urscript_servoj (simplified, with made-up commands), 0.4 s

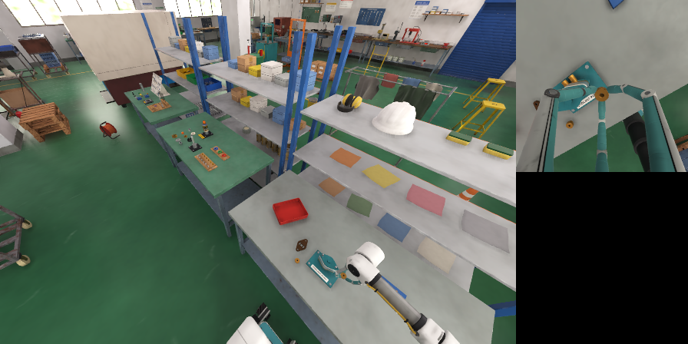R joints 82 36 -91 114 81 -87 -122, 518 -82 986, 0 0 -100, -93 -36 0, 23, tips 0 -18 199, 15 9 198, -16 9 199. Torso joints 458. Base. Camera 37 50 1986, 50 50 -71, 71 -71 0
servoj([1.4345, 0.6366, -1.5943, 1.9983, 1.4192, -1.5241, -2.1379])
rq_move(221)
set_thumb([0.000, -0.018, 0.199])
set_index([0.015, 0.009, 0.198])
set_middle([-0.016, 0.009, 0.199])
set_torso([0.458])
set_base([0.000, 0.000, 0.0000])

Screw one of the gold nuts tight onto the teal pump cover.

servoj([1.4670, 0.5119, -1.6021, 1.8706, 1.4528, -1.5186, -2.7929])
rq_move(243)
set_thumb([0.000, -0.009, 0.196])
set_index([0.005, 0.003, 0.195])
set_middle([-0.004, 0.001, 0.195])
set_torso([0.459])
set_base([0.000, 0.000, 0.0001])
